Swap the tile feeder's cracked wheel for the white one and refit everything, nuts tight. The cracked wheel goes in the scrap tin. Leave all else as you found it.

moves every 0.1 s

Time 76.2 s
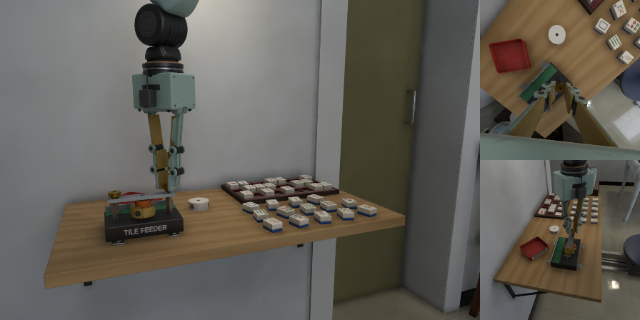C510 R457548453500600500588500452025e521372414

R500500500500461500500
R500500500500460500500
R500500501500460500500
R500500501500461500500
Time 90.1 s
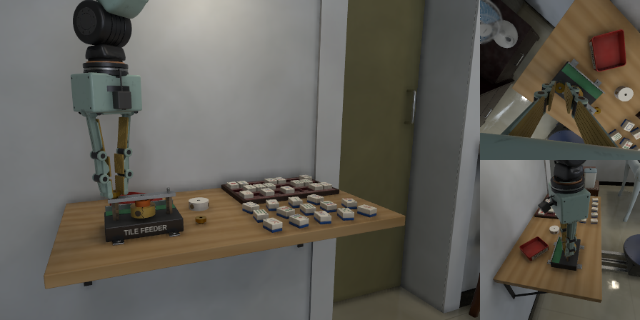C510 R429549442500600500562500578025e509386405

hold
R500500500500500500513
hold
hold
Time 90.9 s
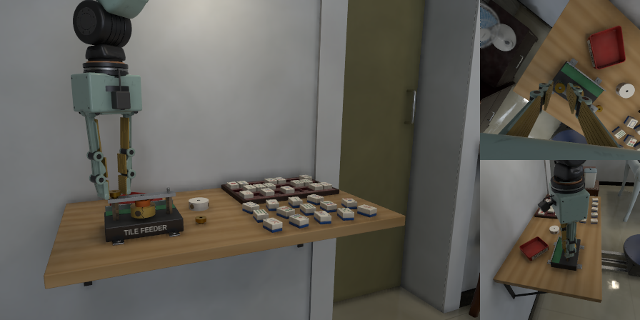C510 R429549442500600500571500570038e509386405

R500500500500537500500
R500500500500539500500
R500500500500539500500
R500500500500540500500
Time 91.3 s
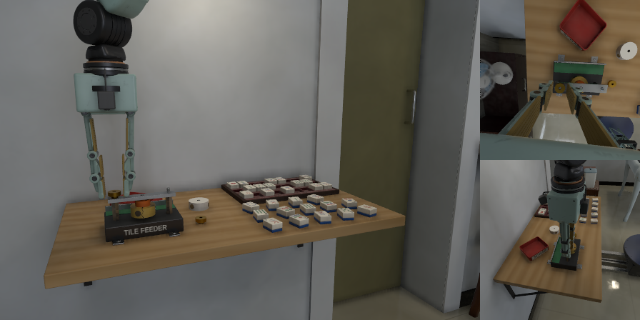C510 R429549442500600500598500519038e509386405

R500500500500540500500
R500500500500540499500
R500500500500539499500
R500501500500539500500
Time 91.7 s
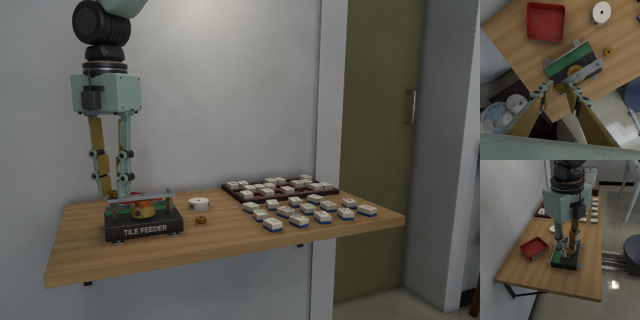C510 R429549442500600500591500459038e509386405

R500500500500539500500
R500500500500540500500
R500500500500540500500
R500500500500539500500
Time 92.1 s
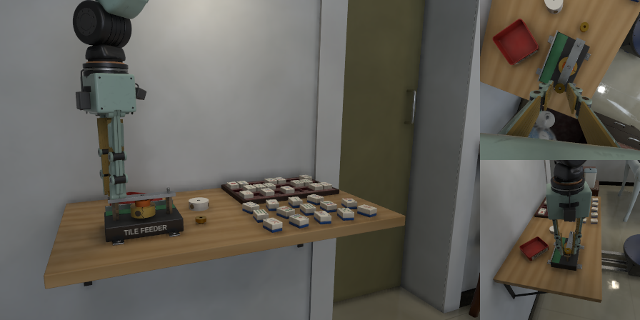C510 R429549443500600500552500415038e509386405

R500500500500539500500
R500500500500540500500
R500500500500540500500
R500500500500539500500
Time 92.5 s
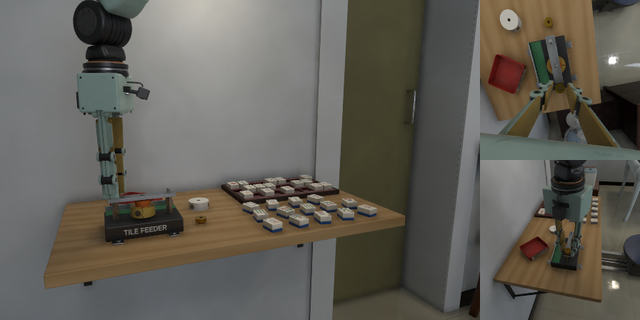C510 R429549443500600500494500400038e509386405

R500500500500539500500
R500500500500540500500
R500500500500540500500
R500500500500539500500
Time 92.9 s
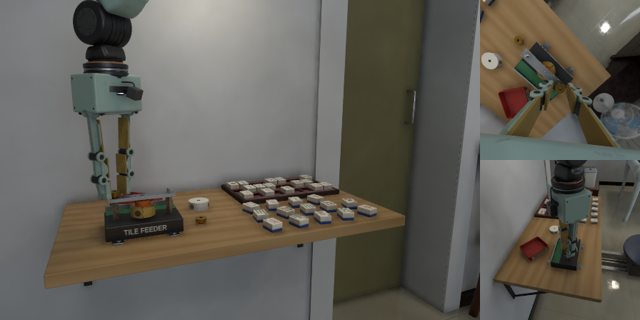C510 R429549443500600500438500421038e509386405

R500500500500539500500
R500500500500539500500
R500500500500540500500
R500500500500540500500
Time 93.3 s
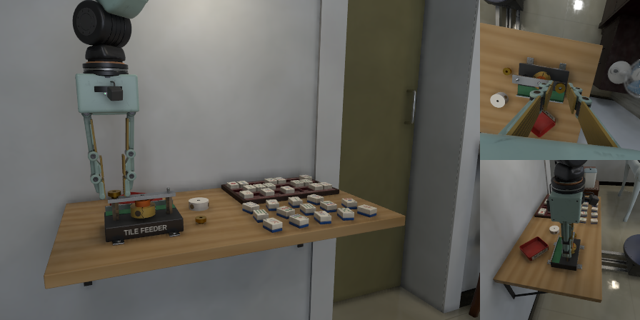C510 R429549443500600500405500470038e509386405

R500500500500539500500
R500500500500539500500
R500500500500540500500
R500500500500540500500
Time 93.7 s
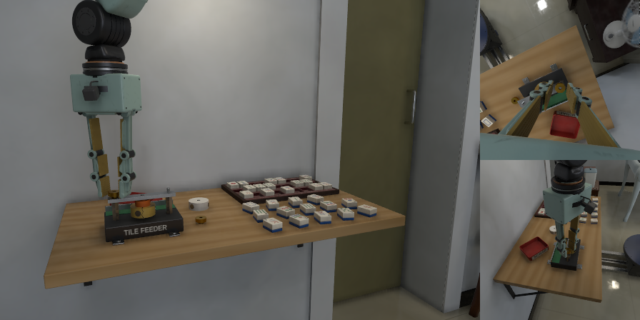C510 R429549443500600500405500530038e509386405

R500500500500539500500
R500500500500539500500
R500500500500539500500
R500500500500539500500
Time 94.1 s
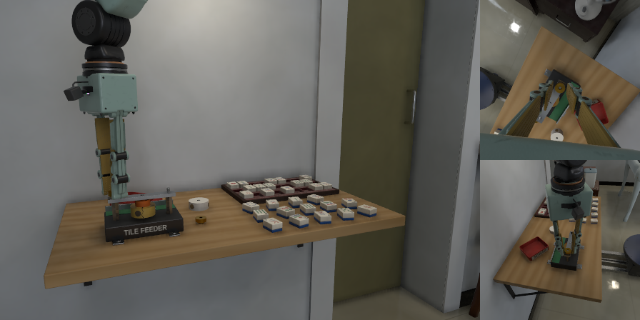C510 R429549443500600500438500578038e509386405

R500500500500540500500
R500500500500540501500
R500500500500535501481
R500499500500519500500
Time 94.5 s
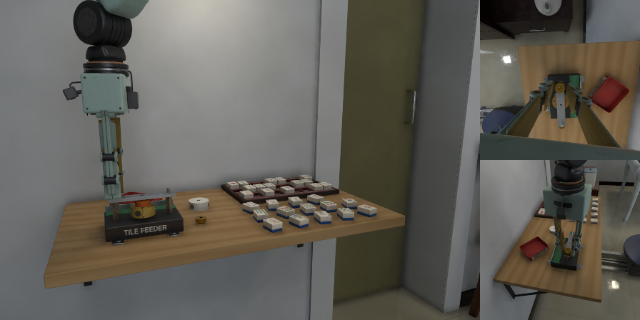C510 R429549443500600500487500599038e509386405

hold
R500501499500500500500
hold
R500500500
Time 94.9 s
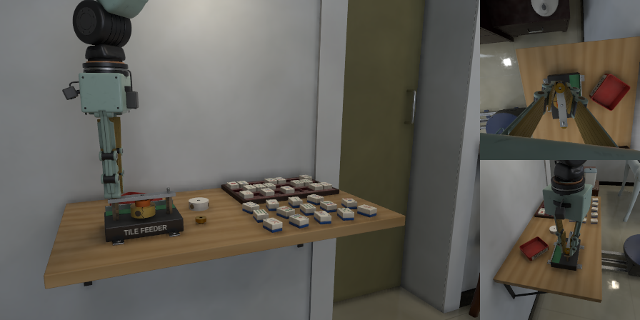C510 R429549442500600500489500599025e509386405

R500500500500495500493
R500500500500480500504
R500500500500466500500
R500500500500461500500
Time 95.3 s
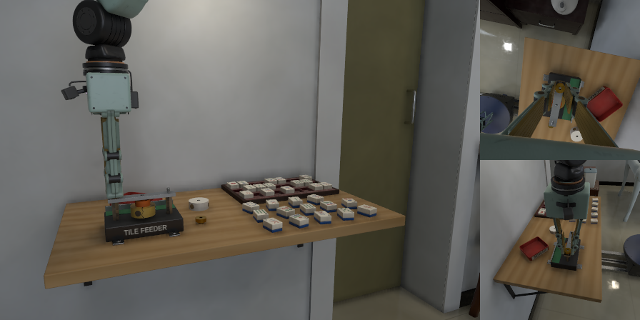C510 R429549442500600500454500589025e509386405

R500500500500460500500
R500500500500461500500
R500500500500461500500
R500500500500460500500
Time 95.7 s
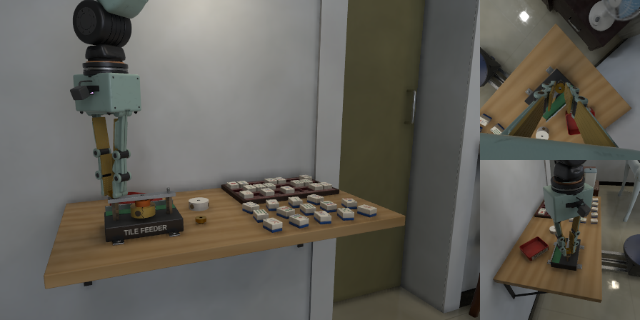C510 R429549442500600500412500548025e509386405

R500500500500460500500
R500500500500461500500
R500500500500461500500
R500500500500460500500
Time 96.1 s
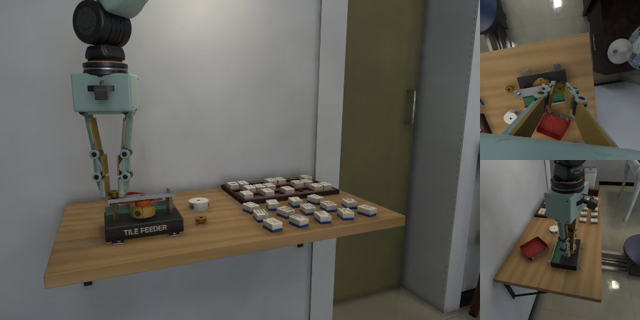C510 R429549442500600500401500489025e509386405

R500500500500460500500
R500500500500460500500
R500500500500461500500
R500500500500461500500
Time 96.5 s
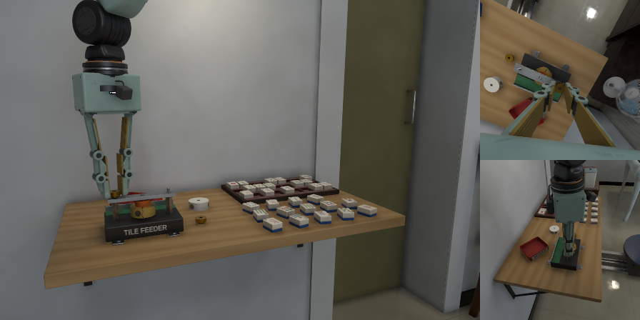C510 R429549442500600500424500435025e509386405

R500500500500460500500
R500500500500460500500
R500500500500461500500
R500500500500461500500
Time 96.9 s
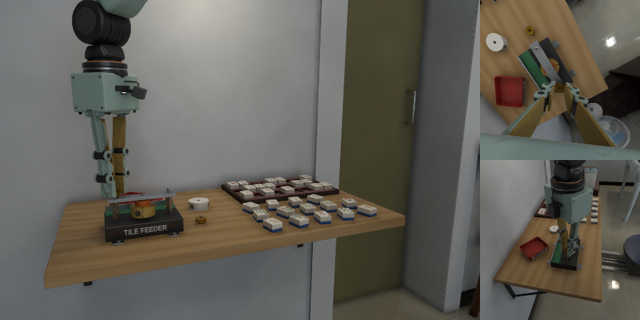C510 R429548442500600500475500403025e509386405

R500500500500461500500
R500500500500460500500
R500500500500460500500
R500500500500461500500
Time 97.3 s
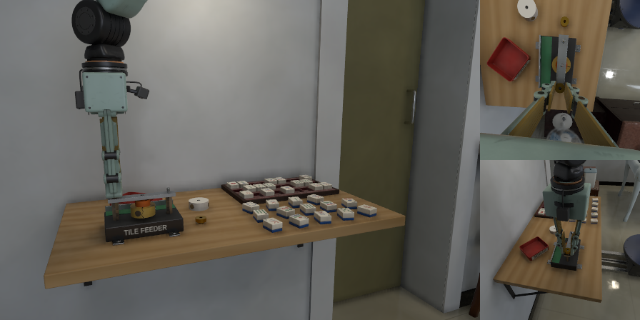C510 R429548442500600500534500406025e509386405

R500500500500461500500
R500500500500460500500
R500500500500461500500
R500500500500461500500
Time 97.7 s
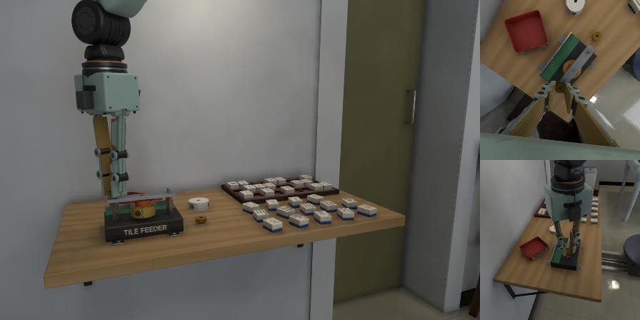C510 R429548442500600500582500442025e509386405

R500500500500460500500
R500500500500461500500
R500500500500461500500
R500500500500460500500
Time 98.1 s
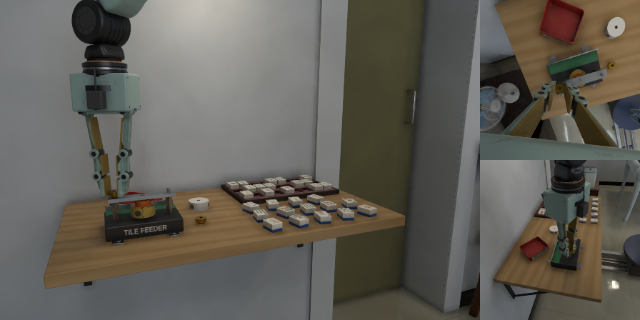C510 R429548442500600500600500499025e509386404

R500500500500460500500
R500500500500461500500
R500500500500461500500
R500500500500460500500
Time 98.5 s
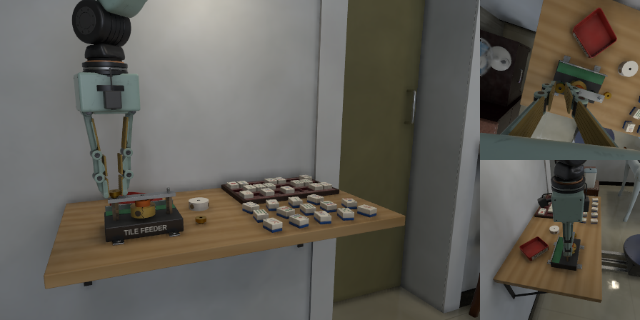C510 R429548442500600500583500556025e509386404

R500500500500461500500
R500500500500474500500
R500500500500490500500
hold
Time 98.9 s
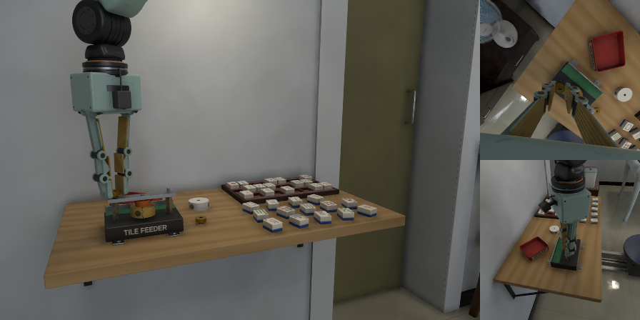C510 R429548442500600500562500578025e509386404

hold
R500500500500500500513
hold
hold
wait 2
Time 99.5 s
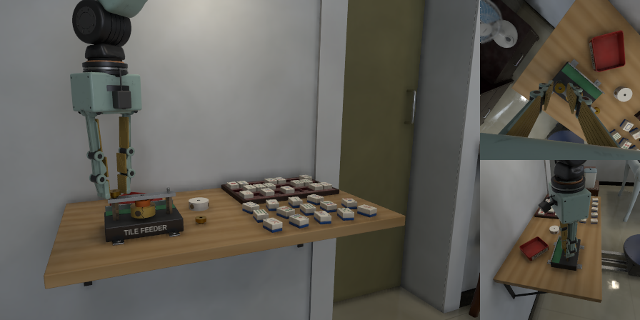C510 R429548442500600500562500578038e509386405

hold
R500500500500506500500
R500500500500522500500
R500500500500535500500
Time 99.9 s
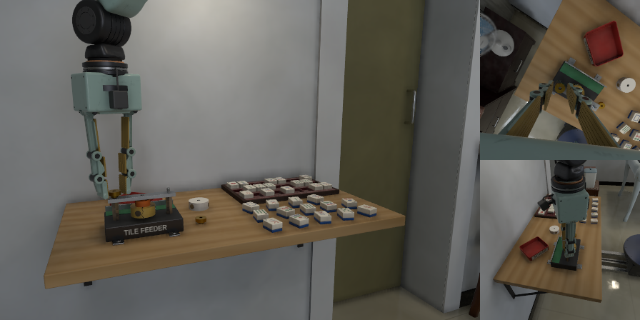C510 R429548442500600500578500563038e509386404

R500501500500539500500
R500501500500539500500
R500500500500540500500
R500499500500540500500
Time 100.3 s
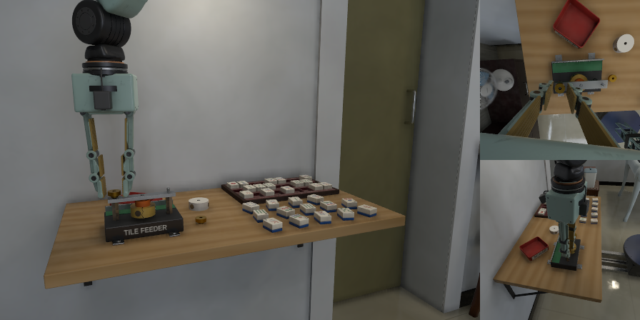C510 R429548443500600500600500507038e509386405

R500500500500539500500
R500500500500539500500
R500500500500539500500
R500500500500540500500
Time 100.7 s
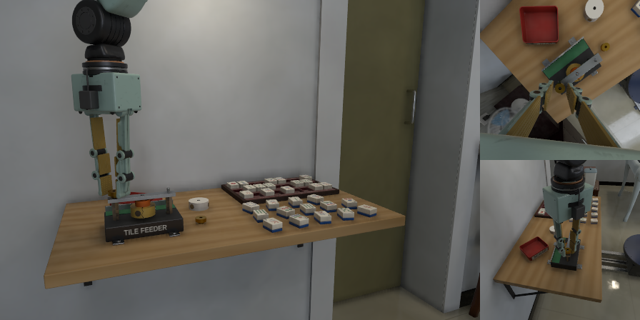C510 R429548443500600500587500450038e509386405

R500500500500540500500
R500500500500539500500
R500500500500539500500
R500500500500540500500
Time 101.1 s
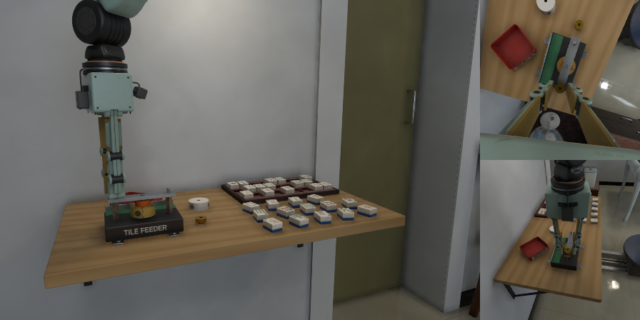C510 R429549443500600500543500410038e509386405

R500500500500540500500
R500500500500539500500
R500500500500539500500
R500500500500539500500
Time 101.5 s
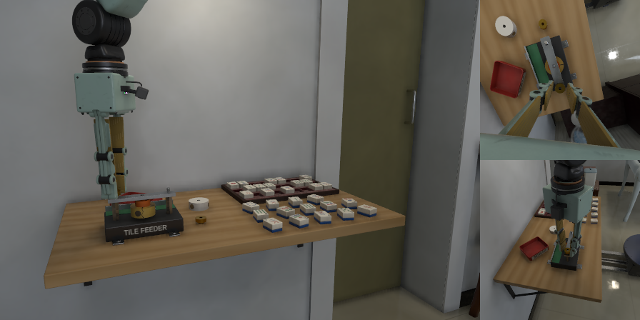C510 R429549443500600500484500401038e509386405

R500500500500540500500
R500500500500540500500
R500500500500539500500
R500500500500539500500
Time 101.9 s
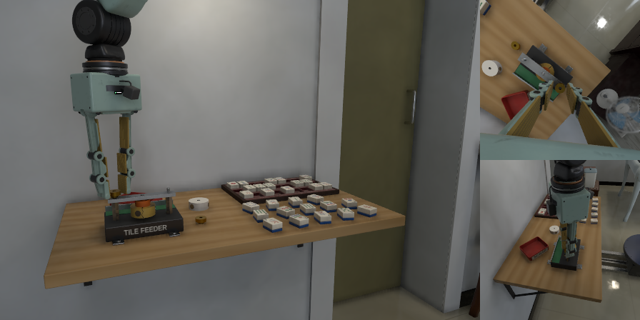C510 R429548443500600500431500428038e509386405

R500500500500540500500
R500500500500540500500
R500500500500539500500
R500500500500539500500
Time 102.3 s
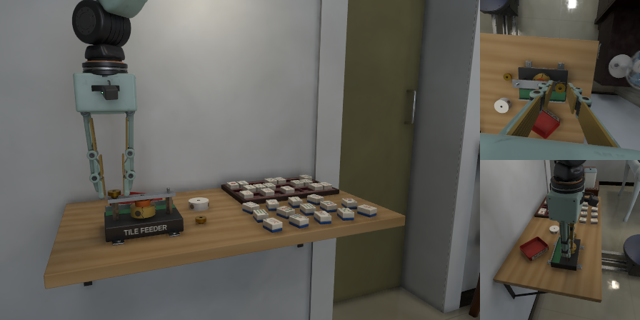C510 R429549443500600500402500480038e509386405

R500500500500539500500
R500500500500540500500
R500500500500540500500
R500500500500540500500
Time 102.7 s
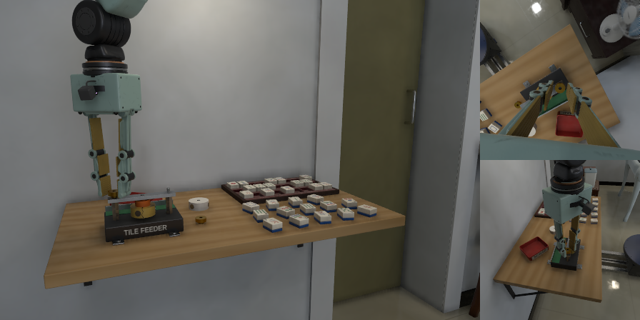C510 R429549443500600500408500540038e509386405

R500500500500539500500
R500500500500539500500
R500500500500539500500
R500499500500539500500
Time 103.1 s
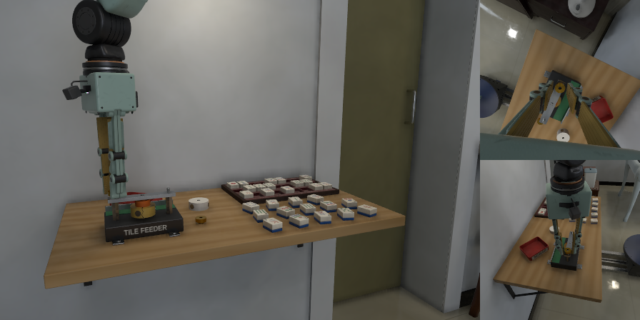C510 R429548443500600500447500584038e509386405

R500500500500539500500
R500500500500538500481
R500500500500525500500
hold
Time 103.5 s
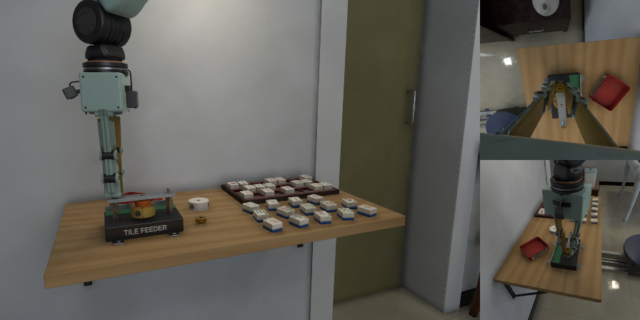C510 R429548443500600500489500599025e509386405

hold
R500500500501498500500
R500500500500485500500
R500500500500469500493
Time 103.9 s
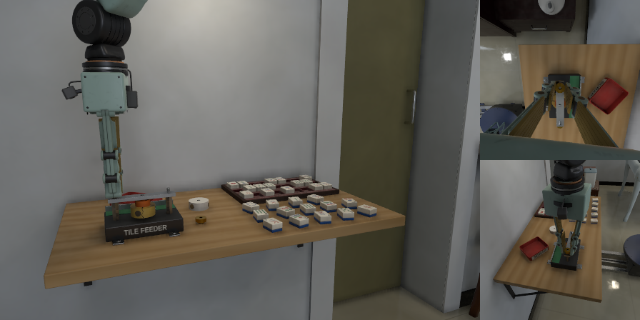C510 R429548443500600500473500596025e509386405

R500500500500461500504
R500500500500460500500
R500500500500460500500
R500500500500460500500
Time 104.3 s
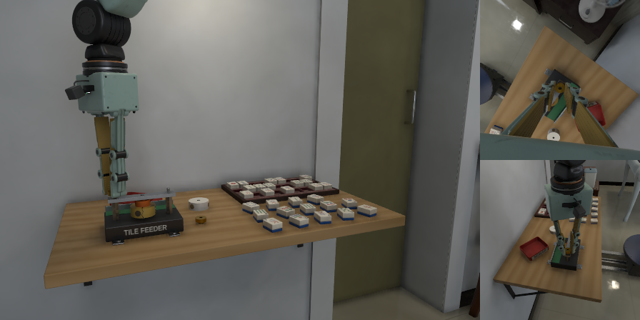C510 R429548443500600500423500564025e509386405

R500500500500460500500
R500500500500461500500
R500500500500461500500
R500500500500460500500
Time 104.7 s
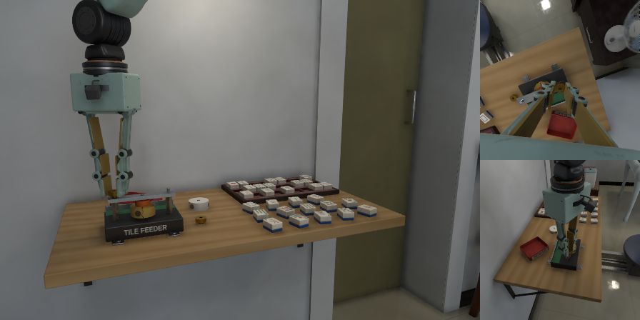C510 R429548443500600500400500509025e509386405

R500500500500460500500
R500500500500461500500
R500500500500461500500
R500500500500460500500
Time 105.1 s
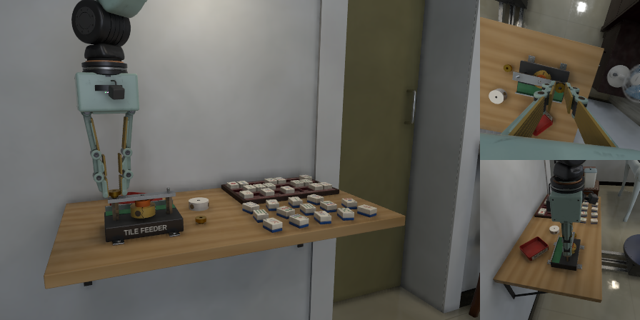C510 R429548443500600500413500451025e509386405

R500500500500460500500
R500500500500460500500
R500500500500461500500
R500500500500461500500
